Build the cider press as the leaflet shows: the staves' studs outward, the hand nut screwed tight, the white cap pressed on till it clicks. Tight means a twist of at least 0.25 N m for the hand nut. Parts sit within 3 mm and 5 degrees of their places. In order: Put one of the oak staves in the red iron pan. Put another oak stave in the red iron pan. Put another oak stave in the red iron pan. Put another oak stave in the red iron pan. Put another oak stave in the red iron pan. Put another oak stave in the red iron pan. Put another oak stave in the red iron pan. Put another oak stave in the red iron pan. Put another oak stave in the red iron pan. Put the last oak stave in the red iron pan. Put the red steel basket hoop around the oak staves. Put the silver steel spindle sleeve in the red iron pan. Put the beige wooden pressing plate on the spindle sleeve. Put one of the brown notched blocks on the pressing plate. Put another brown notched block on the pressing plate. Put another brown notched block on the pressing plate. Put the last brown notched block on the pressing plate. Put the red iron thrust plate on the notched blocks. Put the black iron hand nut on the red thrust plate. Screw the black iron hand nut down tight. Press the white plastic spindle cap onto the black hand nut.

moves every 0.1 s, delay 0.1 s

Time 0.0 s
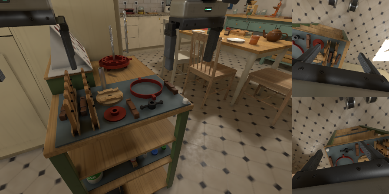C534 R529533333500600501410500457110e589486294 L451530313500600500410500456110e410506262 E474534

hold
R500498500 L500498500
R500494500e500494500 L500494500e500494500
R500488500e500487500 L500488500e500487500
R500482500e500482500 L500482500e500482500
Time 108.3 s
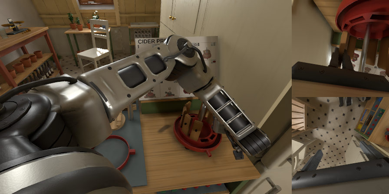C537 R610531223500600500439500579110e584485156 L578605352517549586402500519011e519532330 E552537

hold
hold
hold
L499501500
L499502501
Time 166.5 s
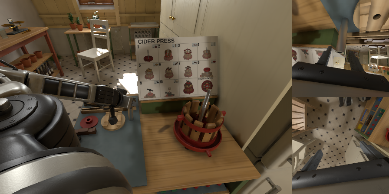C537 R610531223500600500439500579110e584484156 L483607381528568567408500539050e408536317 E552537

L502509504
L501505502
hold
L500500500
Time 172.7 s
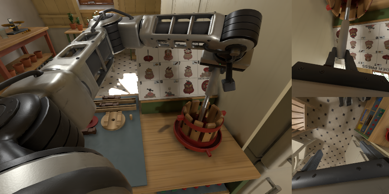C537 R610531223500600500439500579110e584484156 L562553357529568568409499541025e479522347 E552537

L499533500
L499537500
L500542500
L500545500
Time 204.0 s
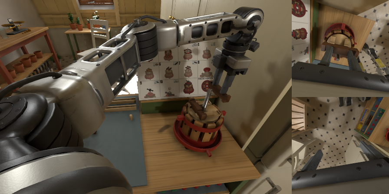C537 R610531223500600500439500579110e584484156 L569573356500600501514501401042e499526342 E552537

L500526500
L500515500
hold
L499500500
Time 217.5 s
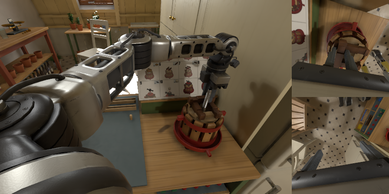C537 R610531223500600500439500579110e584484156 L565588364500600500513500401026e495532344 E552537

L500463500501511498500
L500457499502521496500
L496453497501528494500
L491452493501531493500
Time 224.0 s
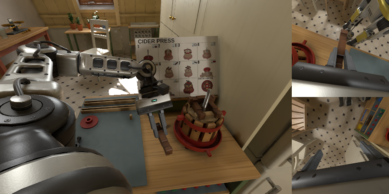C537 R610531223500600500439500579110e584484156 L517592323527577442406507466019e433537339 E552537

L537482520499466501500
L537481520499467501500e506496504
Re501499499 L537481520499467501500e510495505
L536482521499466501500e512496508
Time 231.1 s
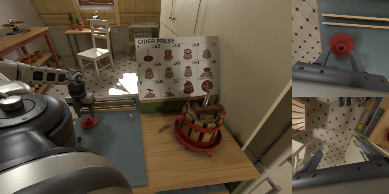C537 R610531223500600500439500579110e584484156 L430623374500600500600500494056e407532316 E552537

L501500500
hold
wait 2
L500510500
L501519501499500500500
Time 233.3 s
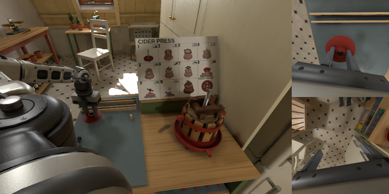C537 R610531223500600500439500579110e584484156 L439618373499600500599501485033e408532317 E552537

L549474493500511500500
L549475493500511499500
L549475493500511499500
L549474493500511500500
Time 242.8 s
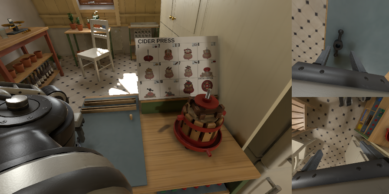C537 R610531223500600500439500579110e584484156 L430620336500600500600500508056e396524287 E552537

L497507500500499500500
hold
hold
hold
L501507501
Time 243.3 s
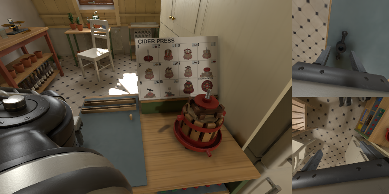C537 R610531223500600500439500579110e584484156 L429623336500600500600500509056e396526287 E552537

L501514501
L501516501
L501514501501501500500
L501511500
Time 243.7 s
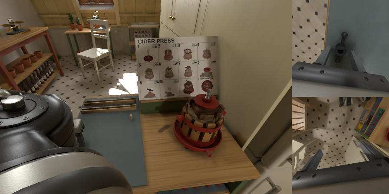C537 R610531223500600500439500579110e584484156 L429628336500600500600500509056e397528290 E552537

L500508500500500500500
L500505500
hold
hold
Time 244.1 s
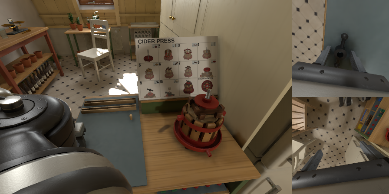C537 R610531223500600500439500579110e584484156 L429632336500600500600500508056e397529292 E552537

L500499500500500500460
L500499500500500500460
L500500500500500500460
L500500500500500500490
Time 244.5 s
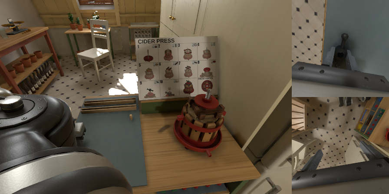C537 R610531223500600500439500579110e584484156 L429632336500600500600500508031e397529292 E552537

L500498500500500500490
L503487501500501500490e498498492
L508474501500502500500
L521469503500505500500
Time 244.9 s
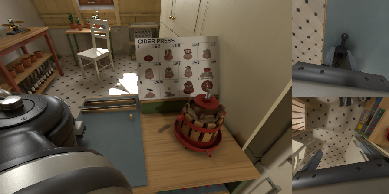C537 R610531223501600500439500579110e584484156 L430628336500600500600500508032e397529291 E552537

L534471505500507500500
L543474507500508500500e505502519
L547476507500509500500e507505526
L549476507500509500500e510508531
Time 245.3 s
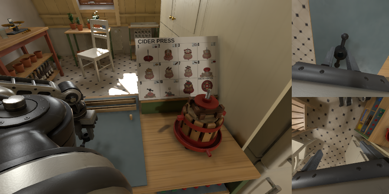C537 R610531223500600500439500579110e584484156 L446616339500600501600500497032e398527294 E552537

L550477508500509500500
L549477507499509500500
L549476507500509499500
L549477507500509499500
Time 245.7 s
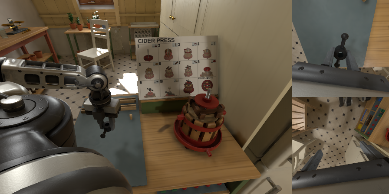C537 R610530223500600500439500579110e584484156 L468604342500600500598500482032e404530310 E552537

L549477508500509500500
L549477508500509500500
L549477508500509500500
L549477508500509500500
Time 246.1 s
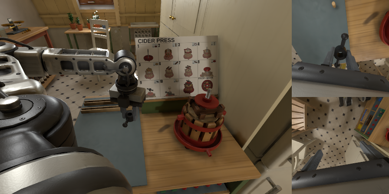C537 R610530223501600500439500579110e584484156 L490594345500600500595500469032e417533328 E552537

L549476507500509500500e544501531
L549476507500509499500e545497527
Re501499499 L549477507500509499500e547495522
L549477508500509500500e549493517
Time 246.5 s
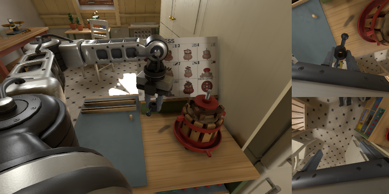C537 R610532223501600500439500579110e584484156 L512585348500600500590500456032e437535341 E552537

L549476508501509500500e549492514
L548476507501510500500e550493510
L548476507500509499500e551493506
L548478507500509499500e550491502
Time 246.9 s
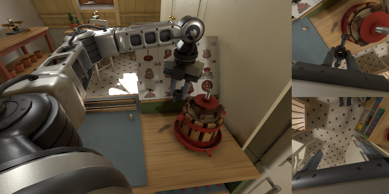C537 R610531223501600500439500579110e584484156 L534574351500600500582500443032e460531348 E552537

L547478507501509499500e549489498
L542481506501508500500e543487494
L536486506501506500500e538490493
L527495505500504499500
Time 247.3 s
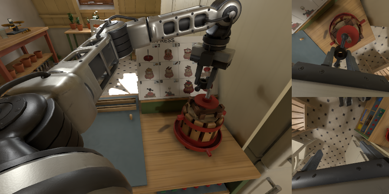C537 R610530223500600500439500579110e584484156 L554564354500600500574500433032e482526347 E552537

L518505503500503499500
L508507502
L502502501
hold
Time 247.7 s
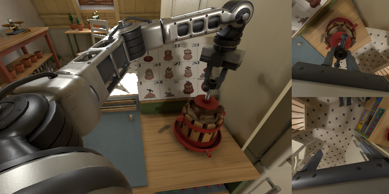C537 R610532223500600500439500579110e584485156 L560567355500600500572500430032e490527345 E552537

hold
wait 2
L500500500
L500502500
L500503500500499500500
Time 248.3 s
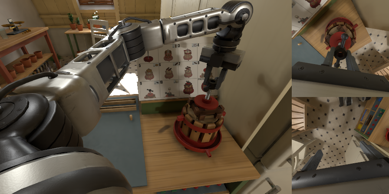C537 R610532223500600500439500579110e584485156 L560567355500600500572500431032e490527345 E552537

L500503500
L500504500
L500505500
L500504500
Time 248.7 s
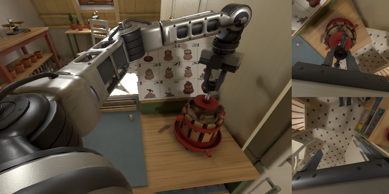C537 R610532223500600500439500579110e584485156 L560569355500600500572500431032e490527345 E552537

L500504500
L500504500
L500504500
L500504500
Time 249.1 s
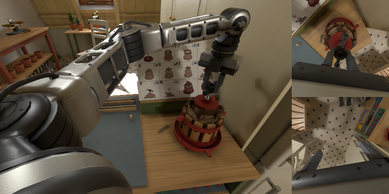C537 R610532223500600500439500579110e584485156 L560571355500600500573500431032e490528345 E552537

L500505500
L500505500
L500504500
L500504500
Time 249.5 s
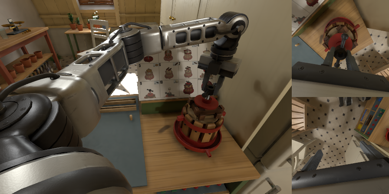C537 R610532223500600500439500579110e584485156 L560573355500600500573500431032e490529345 E552537

L500505500
L500505499
L500504499
L500503500
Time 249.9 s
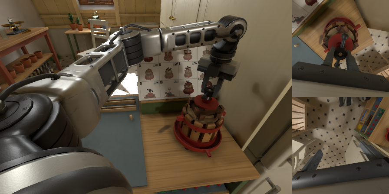C537 R610532223500600500439500579110e584485156 L560575355500600500573500431032e489530346 E552537

L500500500
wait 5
L500500500500502500500
L500500500501515500500
L500500500501529500500
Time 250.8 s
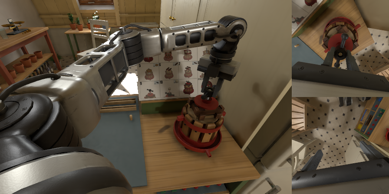C537 R610532223500600500439500579110e584485156 L560575355500600500569500428032e489530346 E552537

L500499500501540500500
L500499500501546500500
L500499500501549500500
L500499499501549500500
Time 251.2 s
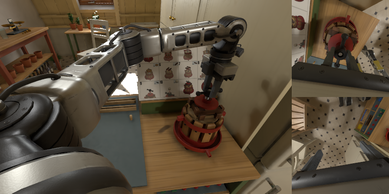C537 R610532223500600500439500579110e584485156 L560575355500600500513500401032e489531345 E552537

L500499499501544500500
L500499499501536500500
L500499499501521500500
hold
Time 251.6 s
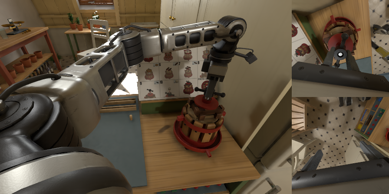C537 R610532223500600500439500579110e584485156 L560576355500600500455500411032e489531345 E552537

L500499499501501500500
hold
L500499499501500500540
L500499499501500500540
L500499499501500500540
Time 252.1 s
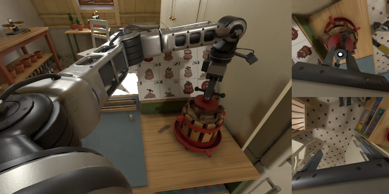C537 R610532223500600500439500579110e584485156 L560576355500600500452500412032e489531345 E552537

L500500500500500500540
L500501501500500500538
hold
L499500501500499500500
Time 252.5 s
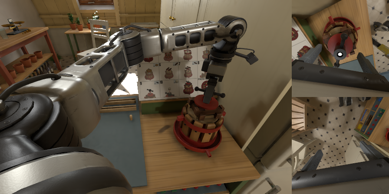C537 R610532223500600500439500579110e584485156 L560575355500600500452500412110e489531346 E552537

L493501510500496500500
L487502520500492500500
L486502529500489500500
L489501534500487500500
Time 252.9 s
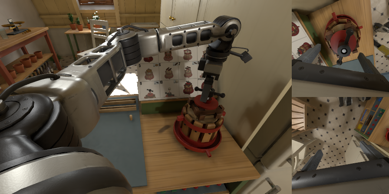C537 R610532223500600500439500579110e584485156 L558576360500600500458500409110e487531346 E552537

L495500534500486500500
L501500532501485500500
L509500527501484500500
L516500521501484500500
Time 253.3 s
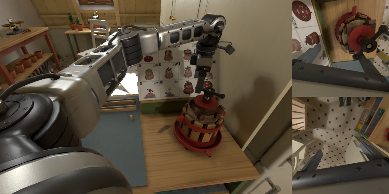C537 R610532223501600500439500579110e584485156 L555576374500600500478500402110e490531346 E552537

L521501509500485500500
L523500500501485500500
L520500489501485500500
L516500478500484500500
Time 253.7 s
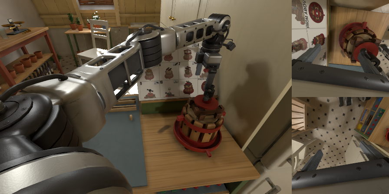C537 R610532223501600500439500579110e584485156 L563576379500600500502500400110e503530340 E552537

L507501471500484500500
L497501468500485500500
L485501468500485500500
L475500470500484500500
